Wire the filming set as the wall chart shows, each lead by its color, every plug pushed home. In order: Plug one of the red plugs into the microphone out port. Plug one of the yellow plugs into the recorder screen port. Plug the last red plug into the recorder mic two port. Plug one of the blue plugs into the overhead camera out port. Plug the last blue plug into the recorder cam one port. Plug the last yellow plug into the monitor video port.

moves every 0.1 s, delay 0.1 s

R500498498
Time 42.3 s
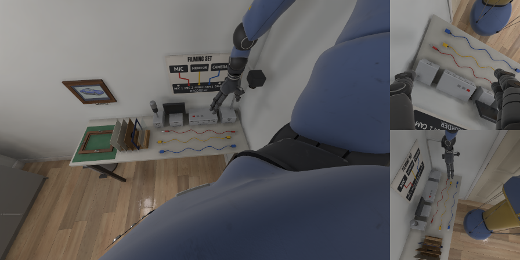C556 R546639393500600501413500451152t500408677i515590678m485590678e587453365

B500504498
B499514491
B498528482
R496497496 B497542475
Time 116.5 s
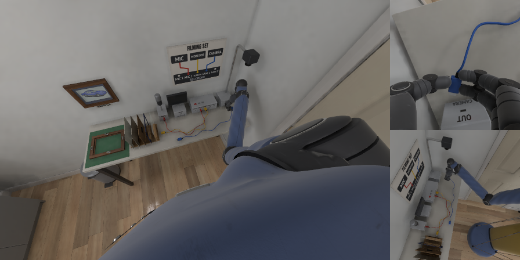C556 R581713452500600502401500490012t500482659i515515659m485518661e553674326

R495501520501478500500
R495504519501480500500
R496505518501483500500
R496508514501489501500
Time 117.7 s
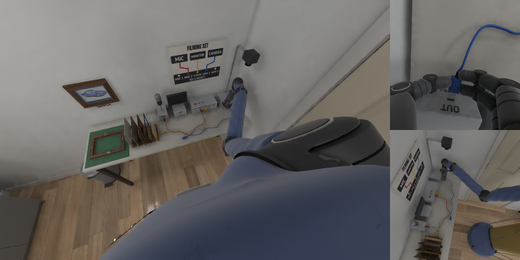C556 R578720465498600503410499456012t500482659i515515659m485518661e554669336

R497498507498499499500
R497498507
R497499504
R498499502
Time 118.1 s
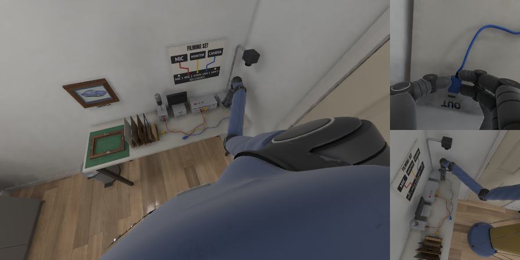C556 R577720467499600501411499455012t500482659i515515659m485518661e555667339

R499500501
R499500501
R499500501
hold
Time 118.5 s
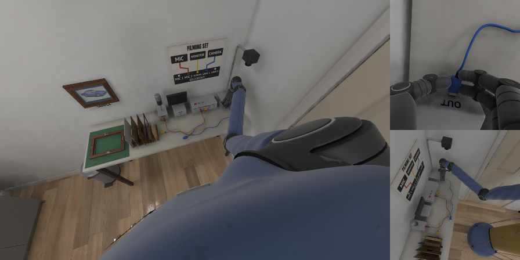C556 R577721468499600501411499455012t500482659i515515659m485518661e555666340

R500498500
Rt500506497i500496498m500493497
R499497500
R499497500
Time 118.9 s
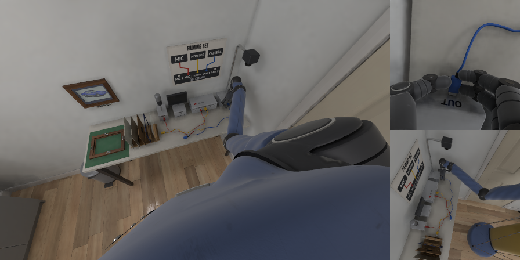C556 R577721469499600501411499455013t500482659i515515659m485518661e555666340

hold
R500497500t500507496
Rt500508496i500495498m500491496
Rt500509495i500494497
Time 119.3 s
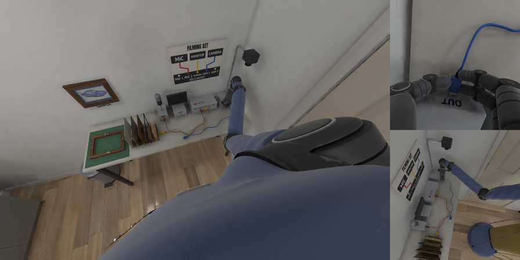C556 R577721469499600501411499455013t500482659i515515659m485518661e555666341

Rm500490495
hold
R498497502
R497497506499501500500
R497497507
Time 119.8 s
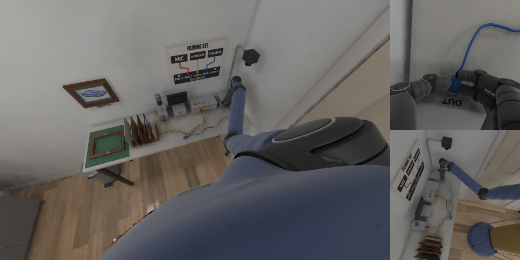C556 R576720470499600501411499455012t500482659i515515659m485518661e556665342

R497497507
hold
hold
hold
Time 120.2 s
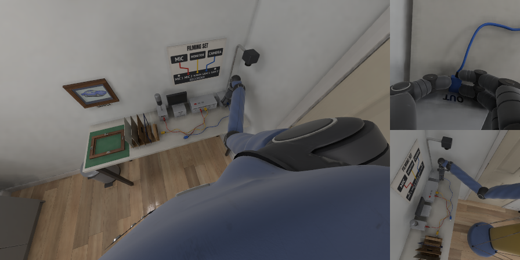C556 R576720471499600500410499456012t500482659i515515659m485518661e556664344

R498497501
R499497500
R499497499
R499497497
hold
Rt500508496i500495498m500492496
